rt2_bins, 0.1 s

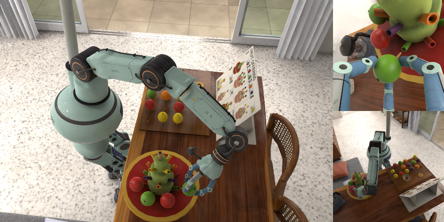R 215 -584 977, -67 -15 -73, 66 33 -67, 42, tips 0 -30 146, 25 14 146, -25 15 146. Base. Camera -29 -1016 1997, 21 60 -77, 95 -32 1

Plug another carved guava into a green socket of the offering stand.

0 126 131 125 128 128 128 205 128 128 128 128 128 128 128 128 128 128 128 128
